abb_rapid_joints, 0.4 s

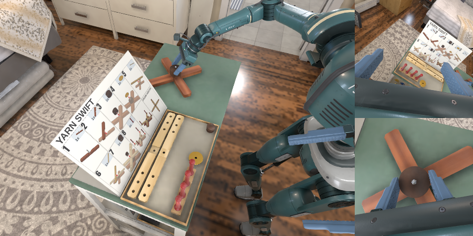R joints 62 69 -78 91 -110 44 16, 555 -395 62, 54 11 -83, 20 -98 1, 54. L joints 40 90 22 141 -85 86 62, 335 298 463, 86 -9 -50, 1 -98 21, 110. Torso joints 444. Base. Camera 523 433 777, 1 -60 -80, -100 -5 2
T_ROB_R: MoveAbsJ [62.0,68.8,-77.9,91.4,-109.8,43.7,15.9], vmax, fine, tool0;
T_ROB_R: g_MoveTo 54.4;
T_ROB_L: MoveAbsJ [39.9,90.5,21.7,141.1,-85.2,86.5,61.9], vmax, fine, tool0;
T_ROB_L: g_MoveTo 110.0;
Set_torso [443.6];
Set_base [0.0,0.0,0.0];

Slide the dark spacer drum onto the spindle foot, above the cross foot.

T_ROB_R: MoveAbsJ [61.0,68.2,-78.2,90.5,-110.4,42.4,16.0], vmax, fine, tool0;
T_ROB_R: g_MoveTo 44.4;
